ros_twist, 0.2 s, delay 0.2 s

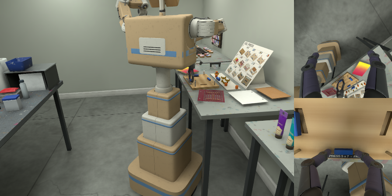R 281 -83 856, 0 0 -100, -79 -61 0, 62, tips 0 -39 146, 0 39 146. L 392 429 1131, 0 0 -100, 99 -12 0, 126, tips 0 75 146, 0 -74 147. Base. Camera -1214 -738 1412, 74 54 -40, 57 -82 -6

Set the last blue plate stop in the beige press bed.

right_twist: {linear: {x: 0.022, y: -0.025, z: 0.179}, angular: {x: 0.00, y: 0.00, z: 0.00}}
right_gripper: {position: 0.062}
right_thumb: {thumb_x: 0.000, thumb_y: 0.000, thumb_z: 0.000}
right_index: {index_x: 0.000, index_y: -0.018, index_z: 0.000}
left_twist: {linear: {x: 0.000, y: 0.000, z: 0.000}, angular: {x: 0.00, y: 0.00, z: 0.00}}
left_gripper: {position: 0.126}
left_thumb: {thumb_x: 0.000, thumb_y: 0.000, thumb_z: 0.000}
left_index: {index_x: 0.000, index_y: 0.000, index_z: 0.000}
cmd_vel: {linear: {x: 0.000, y: 0.000}, angular: {z: 0.00}}
